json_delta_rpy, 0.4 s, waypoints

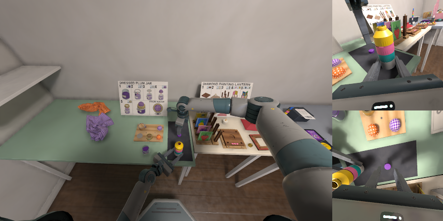R 605 -93 70, 0 0 -100, 94 -35 0, 48. L 466 -74 19, 67 -67 -31, -71 -71 0, 50. Base. Camera 136 0 747, 70 1 -71, 1 -100 0

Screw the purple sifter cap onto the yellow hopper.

{"right": {"position": {"x": -0.9, "y": 0.0, "z": -54.8}}, "left": {"position": {"x": 0.0, "y": 0.0, "z": 0.1}, "grip": 0.32}, "base": {"forward": -0.1, "left": -0.2, "turn_left": 0.0}}
